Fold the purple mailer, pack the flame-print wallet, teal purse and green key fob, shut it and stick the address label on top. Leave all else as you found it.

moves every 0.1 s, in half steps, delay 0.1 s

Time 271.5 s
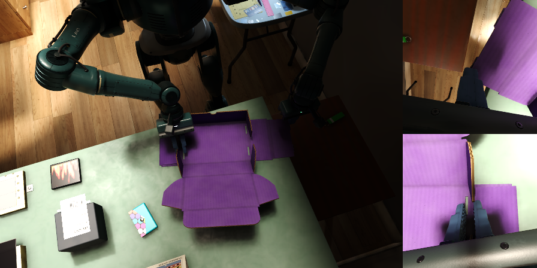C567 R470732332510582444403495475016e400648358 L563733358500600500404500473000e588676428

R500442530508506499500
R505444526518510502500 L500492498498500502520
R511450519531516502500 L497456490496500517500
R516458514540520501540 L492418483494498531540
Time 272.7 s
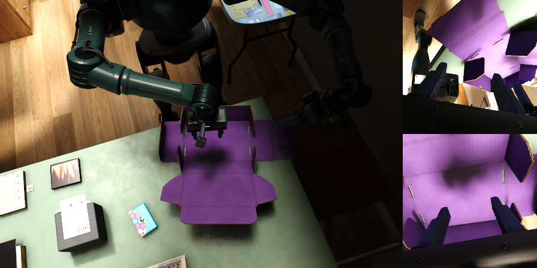C567 R495715338500600498400500493070e423650358 L554711349440579509439462431075e582675418

R515588494e524542499 L472494484540458541500
R510574497 L472494484540458541500e497526496
R504558497 L472494484540460543500
R500544500 L473492481540458543500
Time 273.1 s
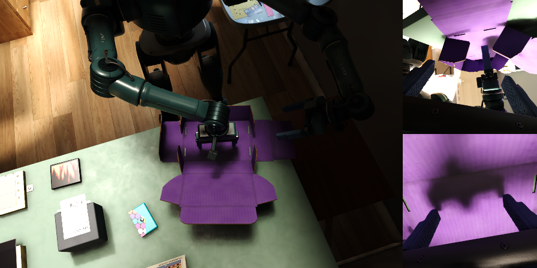C567 R500733337500600500400500493100e431660358 L548710345416554507475473407110e580682415

R500526500 L472496484540458541500
R500522502 L474496483540458541500
R513522506502492502500 L473496479540458543500
R526522511502484502500 L477496481537462539500
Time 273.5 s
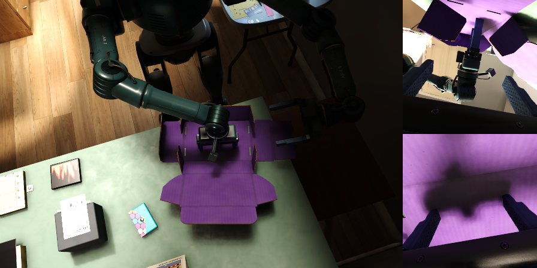C567 R501736336500600499400500493100e431662357 L541708342404526490510500401110e582689421

R537522517502480500500 L488498487523476525500
R539520521502480500500
R539522521502478500500 L502500498500498502500
R537522517502478502500
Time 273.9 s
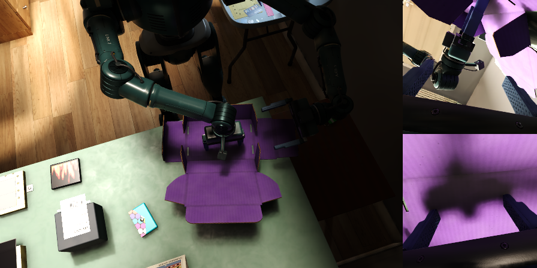C567 R506736338501600499402500482100e436664359 L538707340404510475526521406110e585694427

R524522515
hold
R505522507
hold
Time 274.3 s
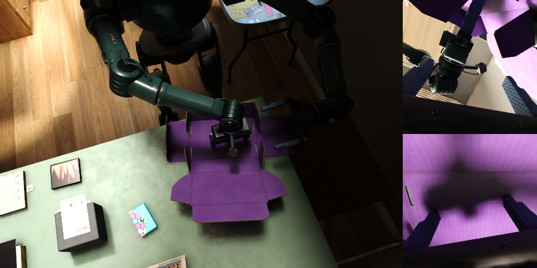C567 R511736340500600499403500474100e441665361 L538707340404510475527521406110e585694428

hold
hold
L504504497
hold
L504504497
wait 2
R504496501
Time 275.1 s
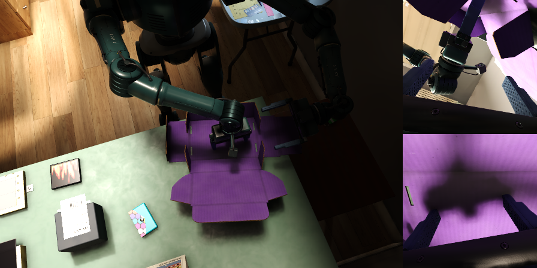C567 R511736340500600499403500474100e441665361 L538707340404510475527521406110e585694428

R502476500502500500500 L499504494500502500500
R490472499500512500500 L483508476498514498500
R476484505500526500500 L463514461496526497500
R476502505500528500500 L456520457496528497500
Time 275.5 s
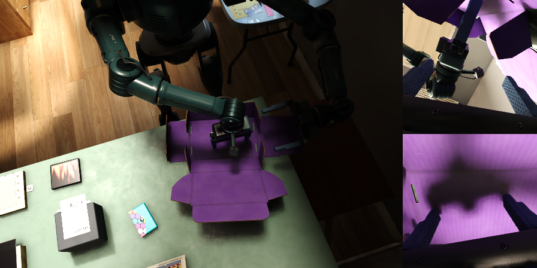C567 R511733340500600500403500477100e440663360 L538708338403510479523520405110e582694423

R482510502500522500500 L465524466498522498500
R488512504500518502500 L473524475498518498500
R492522503500512502500 L480534488500512498500
R496534503500504500500 L490544501
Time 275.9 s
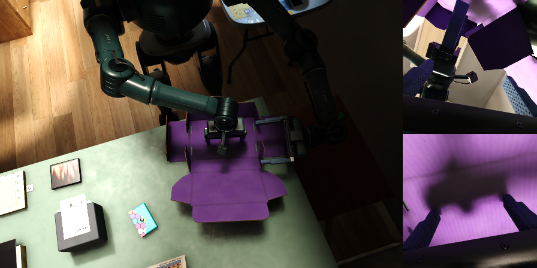C567 R507734341500600500400500495100e436662359 L530713330401511496506517402110e565693404

R500526502 L500528518504500503500
R500520502 L502498532509498507500
L503486538511498507500
L501486542510500503500
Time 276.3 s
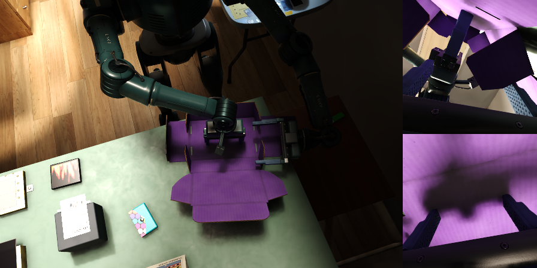C567 R506736341500600499400500497100e435663359 L528717334400510498504521402110e566697406

L500496544506502497500
L498506545499502492500e545492551
L497514543492504485500
L499522538487504479492
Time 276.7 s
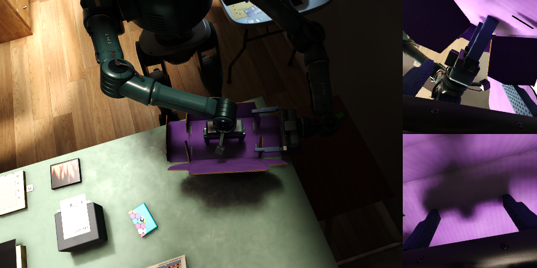C567 R506736341500600499400500497100e436663359 L528715343401511499504524403110e577697417

L500526530485504476500
L503528522482504474500
L503518510490504483500
L502510502497502492488
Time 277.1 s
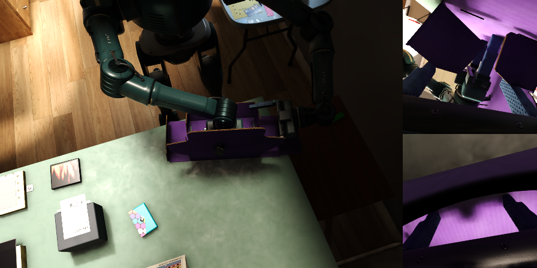C567 R506736341500600499400500497100e436663359 L527720350404528499504511401102e583694425

L501506494500500498500
L502506488500500500485
L502508486498500500500
L500508486496500501485
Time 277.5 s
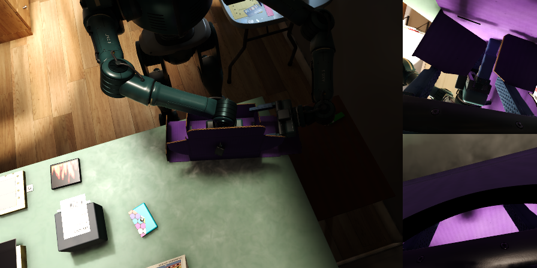C567 R506736341500600499400500497100e436663359 L528721350405531499504509400081e583694424

L500512488496498501500
L501512490496500501485
L503514492
L501512492498500500500
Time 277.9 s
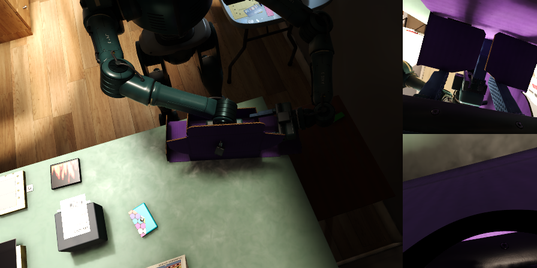C567 R506736341500600499400500497100e436663359 L528722348405531498504505400057e582695423

L501512492
hold
hold
R500478502502498502460 L501512496502498500512
